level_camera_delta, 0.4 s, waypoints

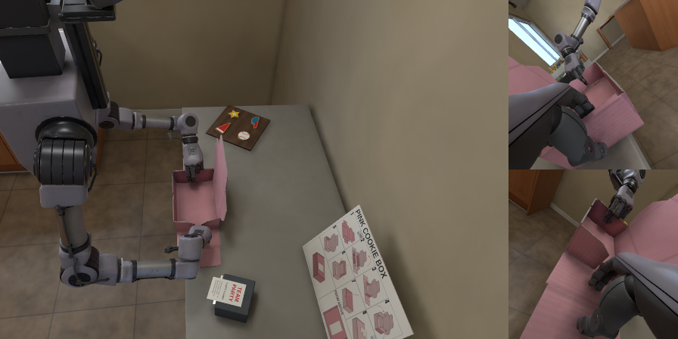R -108 1234 661, 8 100 1, 4 -2 100, 52, tips 15 13 124, 23 80 125, 5 80 125, -11 40 66, -27 38 60. L -165 1205 971, 9 98 -20, -17 21 96, 38, tips 15 -20 124, 23 -72 125, 5 -72 125, -12 -42 59, -27 -38 58. Base. Camera 1252, 6 76 65, 100 -8 0

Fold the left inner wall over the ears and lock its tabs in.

R497511499501500500500t499501501i500503500m500501500r500500500l500500501 L496520502499499507501t500500500i500500500m500500500r500502513l500500501 B500500500
